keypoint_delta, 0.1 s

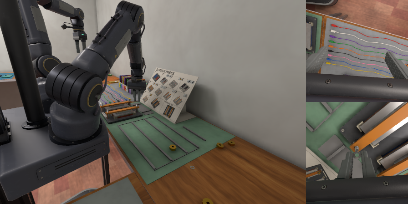R -88 312 867, 0 100 -1, -100 0 0, 15. L -495 43 1059, 0 100 0, -70 0 72, 110. Base. Camera 408, 1 35 94, 100 -4 0

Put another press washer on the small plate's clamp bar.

R501506498493500503502499502 L500500500500500500500500500 B500500500
